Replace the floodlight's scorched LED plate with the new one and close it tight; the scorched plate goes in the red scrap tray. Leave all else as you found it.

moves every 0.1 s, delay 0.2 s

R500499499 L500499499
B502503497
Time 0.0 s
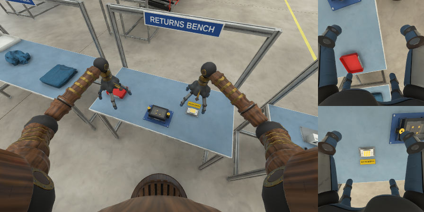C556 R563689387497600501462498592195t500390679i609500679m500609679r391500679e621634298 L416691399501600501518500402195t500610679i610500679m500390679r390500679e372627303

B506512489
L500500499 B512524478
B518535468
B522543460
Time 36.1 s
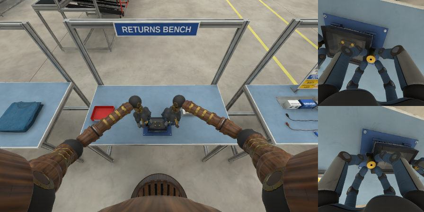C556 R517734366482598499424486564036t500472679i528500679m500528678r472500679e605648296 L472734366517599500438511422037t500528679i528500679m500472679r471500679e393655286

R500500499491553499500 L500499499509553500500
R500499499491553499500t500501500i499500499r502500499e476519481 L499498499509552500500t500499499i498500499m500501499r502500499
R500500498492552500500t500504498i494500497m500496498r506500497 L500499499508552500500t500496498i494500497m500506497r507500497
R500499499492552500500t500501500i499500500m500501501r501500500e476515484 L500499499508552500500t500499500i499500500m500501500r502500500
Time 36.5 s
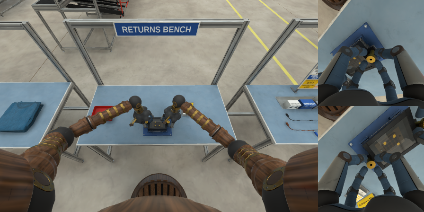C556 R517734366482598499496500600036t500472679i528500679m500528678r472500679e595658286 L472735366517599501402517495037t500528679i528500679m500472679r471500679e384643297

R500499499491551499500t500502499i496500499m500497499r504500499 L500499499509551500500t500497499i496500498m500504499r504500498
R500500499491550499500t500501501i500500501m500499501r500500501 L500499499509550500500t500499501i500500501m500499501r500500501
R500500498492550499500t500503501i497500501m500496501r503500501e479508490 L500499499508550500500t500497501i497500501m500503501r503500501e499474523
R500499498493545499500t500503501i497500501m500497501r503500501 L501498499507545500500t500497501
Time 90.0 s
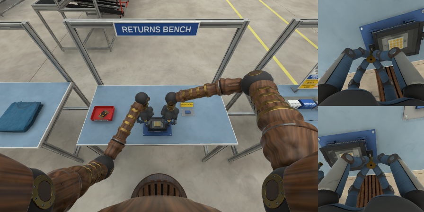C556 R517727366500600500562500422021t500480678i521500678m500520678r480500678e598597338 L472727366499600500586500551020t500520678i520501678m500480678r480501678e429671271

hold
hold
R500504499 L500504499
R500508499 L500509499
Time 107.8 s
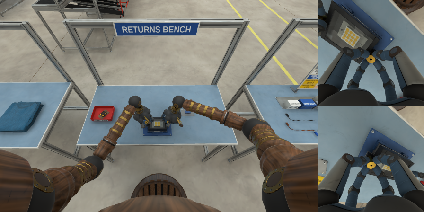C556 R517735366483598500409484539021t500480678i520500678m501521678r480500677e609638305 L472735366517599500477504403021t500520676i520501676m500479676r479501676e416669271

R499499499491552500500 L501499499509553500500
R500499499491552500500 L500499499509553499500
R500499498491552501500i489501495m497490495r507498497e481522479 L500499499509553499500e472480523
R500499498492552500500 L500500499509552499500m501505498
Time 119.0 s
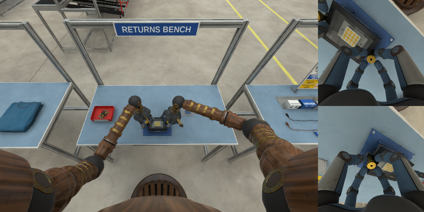C556 R517735366483599500403483518036t500472679i528500679m499527679r472499679e609636306 L472735366518598499498500400035t500528678i528500678m500472679r473500678e418670271

R500499499508453500500t500501499i498500499m500497499r503500499e499476521 L499499499492453500500t500499500i499500500m500502499r502500499
R499499499508453500500t500504499i494500498m500494498r506500498 L500499498492452500500t500496499i495500498m500506498r506500498
R499499499508453500500t500503501i498500501m500497501r503500501 L500499499492452501500t500496500i496500500m500504500r504500500
R500499498508453500500t500503501i498500501m500497501r503500501 L500499499492453501500r503500501
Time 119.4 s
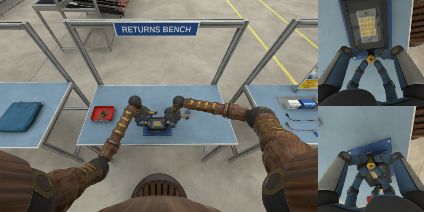C556 R517735366483598500418485445033t500473678i527500678m500525678r474500678e611626315 L472735366518598499567487427033t500526678i527500679m500474678r474500678e423671268

R500499499507459500500t500503501i499500502m500503501r497500501e496480516 L500499499493459500500t500497501i498500501m500497501r502500501
R500499499504477500500t500504500i496500501 L499500499497477500500t500496501i496500501r503500501
Rt500501500i499500500m500499500r502500500 L499500498500493500500t500500499i499500500m499502500r501500500
Rt500503498i495500497m500492498r508500498 Lt500497498i494500497m500508497r506500497
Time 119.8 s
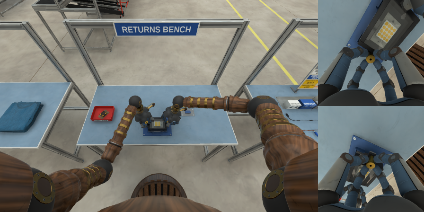C556 R517735366483598500472495404025t500477679i524500679m500522679r477500679e610616322 L472735366517598500598483490026t500522679i523500679m501476679r478500679e427672267

Rt500505496i492500495m500488495r513500495 L500499499t500496497i492500495m500511496r508500495
Rt500507496i490500495m500487494r513500494 Lt500497499i494500497m500508497r506500497
R500499499500501500500i492500496m500490495r511500494 L500499499500501500500t500496498i493500496m500508496r507500496
R500498499498514500500t500509496i489500494m500487493r514500492 L500498499502515500500t500493496i488500494m500513494r512500494e493497507
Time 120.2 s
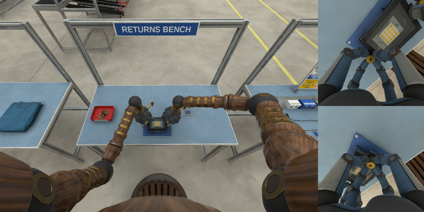C556 R517735366483598500478496403021t500479678i520500678m500520678r479500679e610615323 L472735366517598500598483497022t500520678i521500678m500478678r480500678e428672266

R500498499495533500500t500509495i488500493m500486492r516500491 L500499499506534500500t500491495i486500492m500516492r514499492
R500499499493544500500t500510495i486500492m499484492r517500491 L500499499508544500500t500491495i484501492m501517491r515499492
R500498499492547500500t500511494i484500491m498482490r519499490e500521485 L500498499509547500500t500489494i483501490m501519490r518499490e488497508
R500498499492548500500t500513492i481501488m498478487r522499487 L500498499509549500500t500487493i479501488m501522488r520499488
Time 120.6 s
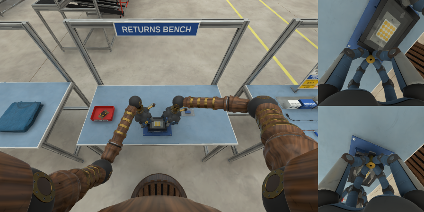C556 R517735366483598500455492411020t500480678i520500677m501520678r480500678e611619320 L472735366517599500594484471021t500519677i520500678m499479678r480501678e427672266

R500499499492548500500t500513493i481501489 L500498499508549499500
R501498499491548500500r521498488 L500498499508549499500m501522487
R500498498491548500500e495521483 L501498499509549500500e484494510
R500498498492548500500 L501498499509549500500
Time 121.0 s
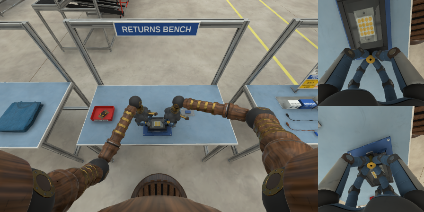C556 R517735366483599500407484466019t500481677i520500677m502520678r481501678e611629312 L472735366517599500549491413019t500518677i520500678m500479678r481500677e423671268

R500498499492548500500 L501498499509550499500e479492512
R500499499491549501500 L502499499509551499500
R500499498491550501500i479502487m496477486r519496489e488524480 L502498499509551499500
R500499498491551500500 L502498499509551499500
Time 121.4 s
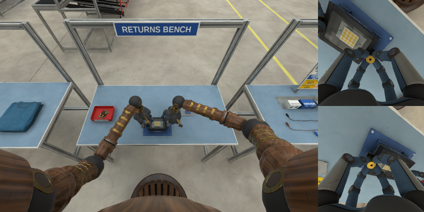C556 R517735366483599500410485541019t500481677i520499678m502520678r482501677e609640303 L472735366516599500475504403019t500518677i520500678m500479678r481500677e415669271

R500499499491550500500 L502498499509552499500e472485519
R500499498492550500500 L502498499509552499500
R500499498492550500500e480521480 L502498499509551499500
R500499498491550501500t501513492m496479487r518497490 L502498499509551498500
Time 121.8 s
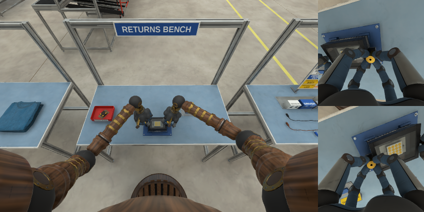C556 R517735366483599500465494594019t500480678i521499678m502519678r482500677e603651293 L472735366516599500414514451019t500518677i520500678m500479678r481500677e405664277

R500499498491550501500e477518482 L502498499509551498500
R500499498492550500500 L502498498509551499500
R499499498492550500500t501514492m496481489r517498491e476515484 L502498498509552499500i481499488m501523486
R499498498492550501500t501515492 L502498498509552499500
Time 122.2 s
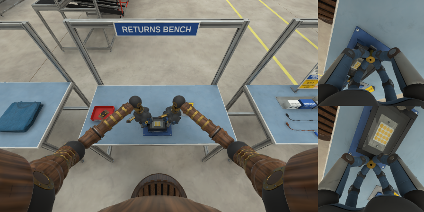C556 R517735366483599500541508591019t500479678i521499678m502518677r482499677e593660284 L472735366516599500406516529019t500518677i519500677m500479678r481500677e394655286

R500498499492550501500e477511488 L502498498509551499500
R500499499492550500500t501515492r518498490 L502498498508551499500i482500490m502522486
R499499499492550500500t501516491m496482490e480507493 L502498498508551499500
R500499499492551500500t501516491i480504488 L502498498509551499500
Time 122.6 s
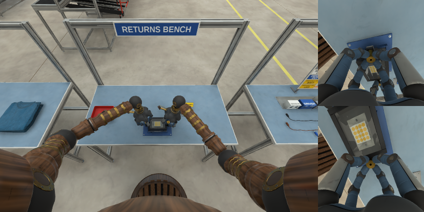C556 R517735366483598500593516534019t500479679i520498677m501518677r481499678e583667276 L472735366516599501456507589019t500519677i519500676m499480678r480501678e385645296

R500499499492551500500t501516491i480505488m494482490r519496489e485504495 L502498498509551499500i483500491m503521488r521497488
R500499499493547500500t501516490i481507488m492482490r519493489 L502498498508547499500
R500499499494536501500t501515491i482510489m490483490r519489489 L501498499506536499500
R500499499496524501500t502515491i483512490m487483490r520485488 L501498499504524499500
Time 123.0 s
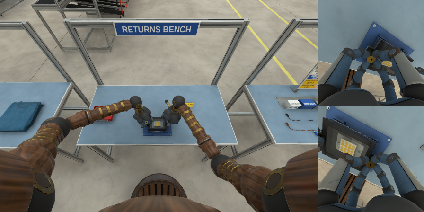C556 R518735366483599500589515457019t500479679i519494677m505517676r481504678e574670271 L472735366516599501533494594019t500520678i519500676m499481677r480502678e381633306

R499499499499512500500t502516491m485484491r520483488 L502498498501511499500
Rt502516491i485510491m484485491r522483486 L501498498500503499500t499486492m503519489
Rt502515491i486510492m483485491
Rt502515491m483485491r524486485 L502498498
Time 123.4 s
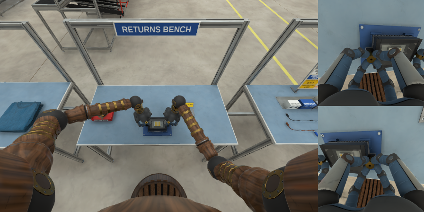C556 R518735366483599500566511425017t500480678i516496675m507516676r478503679e570671270 L472735366517599500566489574019t500520678i519500677m499481677r480502678e380627311

R499499498500498500500t501510494i491504495m492489494r517495491 L502498498500498499500t500490494i488500494m502513493r514497492
R499499498501494500500t500502499i498502499m498497499r504498498 L502498498499494499500t500498499i497500499m501503499r503499499
R499498498502492501500t500499500i501500500m500501500r500501500 L502498498499492499500t500501500i501500500m500499500r499500500
R499497498t500499500i501500500m500502500r499500500 L502497498499494500500t500501500i501500500r498500500
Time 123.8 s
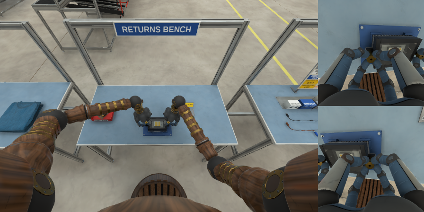C556 R518735366483599500566511426017t500479678i516496675m506516676r478501679e571671270 L472735366517599500566489575019t500520678i520500677m499481677r480502678e380627311

R499493498501498500500t500501500m499500500r500500499 L501493499i499500499r500500499
R500481499t500500499i500501499m499500499r500500499e506497506 L500481500501499500500i499499499m499500499r499500499
R504470502504500500500t500496500i504501500m499505500r495500500e507498504 L496470503504499500500t500505500i503499499m500496500r495500500
R513467512510500499500t500488500i513502501m497513501r489499500 L487467512509499502500t500511500i511500500m500488501r488500501
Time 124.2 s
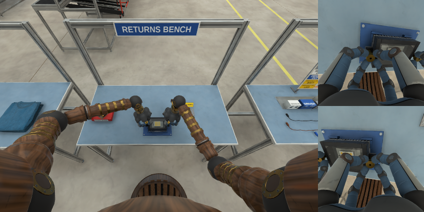C556 R517734366483599500571513431022t500477679i519496676m507519677r476502679e571671270 L472734366517599500560490580023t500522678i523501678m499479678r479501678e380628310

R521469519514501497500t500484500i520502502m495520502r484499500 L479469518514499504500t500517500i518500501m501482501r483499501
R524475521516501497500t500482500i523502502m495522502r482499500 L475475521516498504500t500518501i520500502m501480502r481499501
R525482522517501497500t500483500i520502502m497520501r483499500 L475482522517498504500t500517500i519500501m501481501r481499500
R524486522518502496500m498513501 L476486522518499504500i512500501
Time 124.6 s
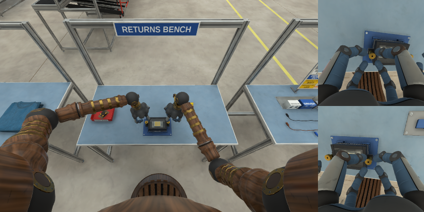C556 R523721372485598514571520433043t500467678i529498677m504529677r468501679e571671267 L467721372514598514559481578043t500532678i531500677m499469678r469501678e372622309

R524487522518502496500m499507501 L477487521518499504500t500506500
R525488522518501496500 L476487522517498504500
R526488523518501496500 L475487522517498504500
R527487524518502497500m500501500 L475487524517499504500
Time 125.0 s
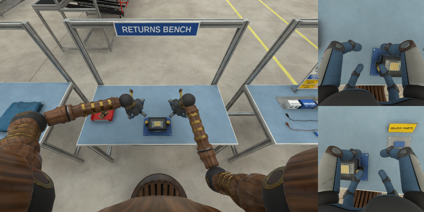C556 R533713383490592539571534438078t500450678i548500678m500548679r451500679e566674257 L456713383508592539559464572078t500549678i549500679m500451679r451500678e364620303

R527487524516502497500 L475487524516499503500e493507484
R523489521512501497500i501500500 L479489520511499502500e494505487
R517492515508500498500 L485492514507499502500e497502494
R509496507 L493496506
